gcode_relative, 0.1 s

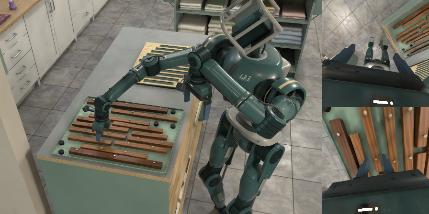R 636 -325 54, 13 -12 -98, -67 -74 0, 36. L 398 123 446, 0 0 -100, 0 -100 0, 110. Base. Camera 1015 972 1297, -38 -68 -63, -87 49 -1

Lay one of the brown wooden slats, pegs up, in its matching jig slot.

T1 G91 G1 X0.0 Y0.0 Z0.0 A0.0 B0.0 C0.0 S34.4
